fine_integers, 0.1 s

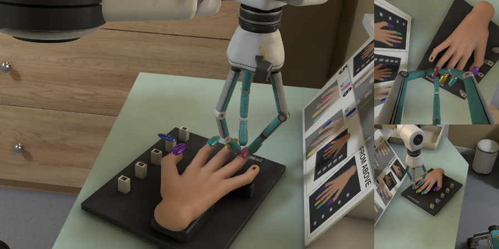R 653 -86 70, 0 0 -100, -85 53 0, 14, tips 0 -13 200, 11 7 200, -12 7 199. Camera 513 -759 509, 6 86 -51, 100 -4 4
65318,-8567,7035,-15167,27505,-26,1389,0,-1283,20003,1106,685,19974,-1231,706,19941

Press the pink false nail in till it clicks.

65233,-9025,7506,-15178,27513,-15,568,0,-683,20003,606,385,19974,-831,506,19941
